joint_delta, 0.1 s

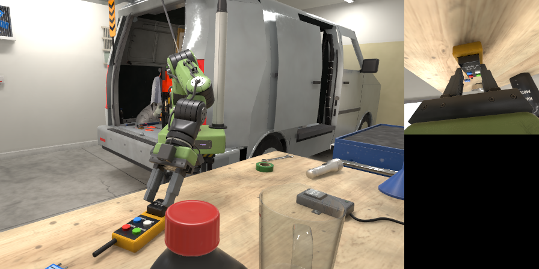R joints -2 65 23 62 40 13 7, 660 13 955, 54 -26 -80, 42 91 0, 41. Torso joints 274. Camera 1207 125 1219, -98 -4 -21, -4 100 2

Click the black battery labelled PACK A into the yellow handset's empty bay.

R500512498497495492502490
